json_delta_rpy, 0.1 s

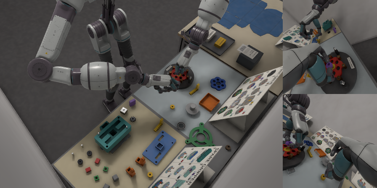R 622 -103 972, 38 33 -86, 65 57 50, 17, tips 24 32 133, 26 84 135, 9 55 93. L 531 85 906, 1 -2 -100, -30 95 -2, 9, tips 24 -38 133, 26 -79 135, 9 -55 79. Base. Camera 1150 -829 2249, -40 38 -83, 66 75 3

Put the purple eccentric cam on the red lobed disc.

{"left": {"position": {"x": 0.4, "y": -0.8, "z": -0.7}, "grip": 0.00}}
